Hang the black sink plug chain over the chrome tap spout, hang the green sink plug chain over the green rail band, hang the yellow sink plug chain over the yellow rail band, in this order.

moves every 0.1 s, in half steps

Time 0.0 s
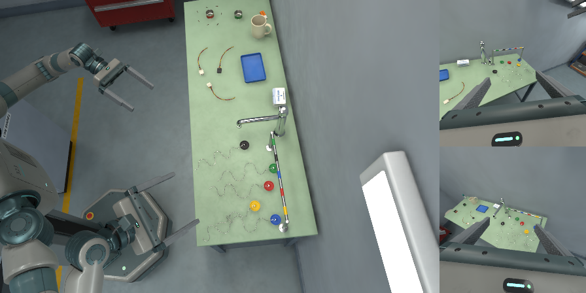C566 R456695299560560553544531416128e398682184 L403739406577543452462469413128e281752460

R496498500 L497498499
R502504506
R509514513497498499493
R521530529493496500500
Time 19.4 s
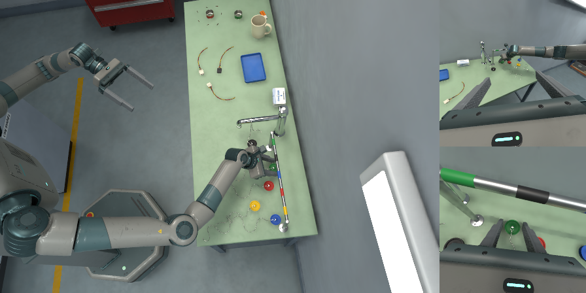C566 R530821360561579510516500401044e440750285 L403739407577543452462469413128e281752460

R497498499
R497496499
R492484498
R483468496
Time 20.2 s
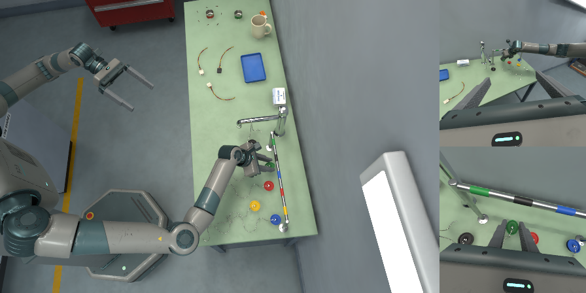C566 R523808359561579510516500401034e442747277 L403739406577543452462469413128e281752460

R444380491
R447376492
R458372494500496500500
R471368495500494500500
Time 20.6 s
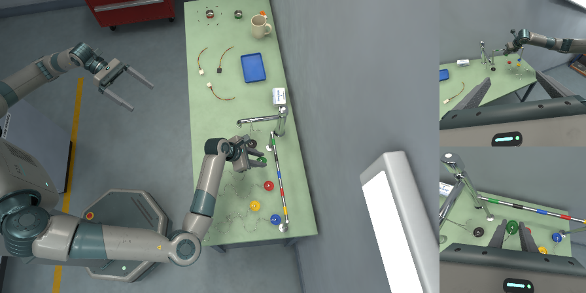C566 R514786357561578511517500401034e445740270 L403739407577543452462469413128e281752460

R485364495499492498500
R493364500501490497500
R497364499501488497500
R497364499501488497500
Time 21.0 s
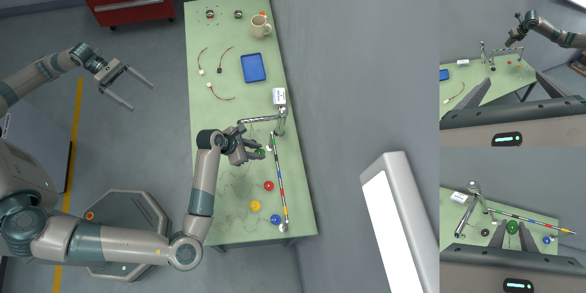C566 R512763357562577515523500403034e449730267 L403739407577543452462469413128e281752460

R497362499501488497500
R497364499501490497500
R498362501501490497500
R498364501501488497500
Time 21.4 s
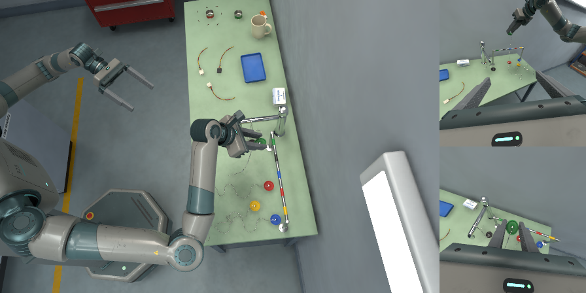C566 R512738357562576519529500404034e452719268 L403739406577543452462469413128e281752460

R497364499502488496500
R497364499502488496500
R496364500502490496500
R496364500501490497500
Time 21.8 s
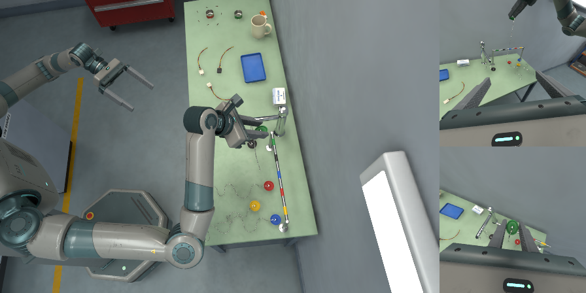C566 R512714357562575525537500407034e454708270 L403739406577543452462469413128e281752460

R496364500501490497500
R498364501502488496500
R507368507501488494500
R522376519501488494500
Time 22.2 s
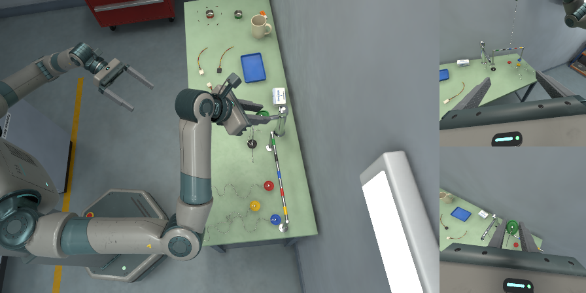C566 R513691358561573529543500410034e455695275 L403739407577543452462469413128e281752460

R549402539501490494500
R574434559502492496500
R594470572502494496500
R601492575501496494500
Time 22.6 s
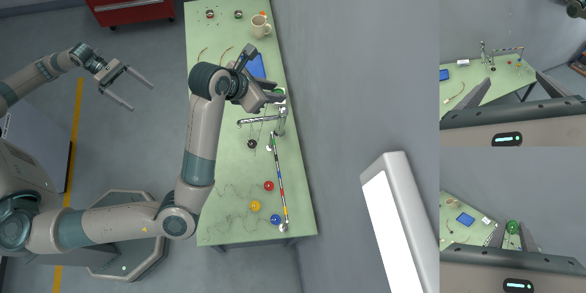C566 R525677367560573534548500412034e454684287 L403739407577543452462469413128e281752460

R595504570503498493500
R582504561
R561504546
R541502531501500494500
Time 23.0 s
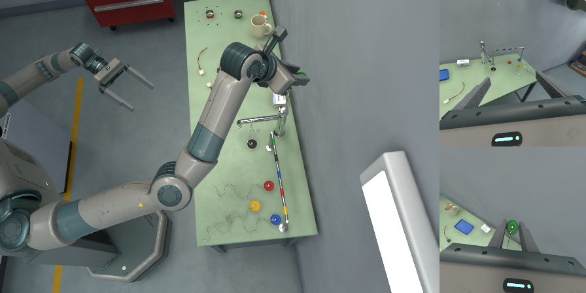C566 R540678379561572535549501413034e450677303 L403739407577543452462469413128e281752461

R521500515
hold
R502500499
hold
